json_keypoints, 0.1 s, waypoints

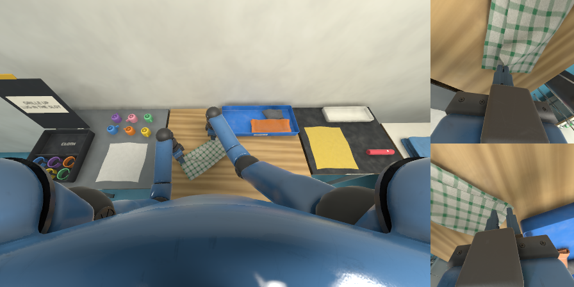R 550 9 828, -1 0 -100, 97 -23 -1, 21. L 387 197 828, -20 -18 -96, -73 -63 27, 2. Base. Head 0 63. Camera 93 0 1627, 45 0 -89, 0 -100 0
{"right": {"points": [551.1, 8.6, 948.0, 530.0, 13.5, 828.3, 569.5, 4.0, 827.8]}, "left": {"points": [411.3, 218.6, 943.6, 379.2, 190.1, 831.0, 395.1, 203.8, 825.1]}, "base": [0.0, 0.0, 0.000], "head": [-0.001, 1.099]}

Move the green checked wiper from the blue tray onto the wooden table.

{"right": {"points": [549.6, 11.8, 942.8, 527.2, 10.8, 823.2, 567.9, 12.1, 822.5]}, "left": {"points": [411.4, 218.5, 943.7, 380.1, 190.7, 830.8, 394.7, 203.3, 825.4]}, "base": [0.0, 0.5, 0.000], "head": [-0.004, 1.097]}
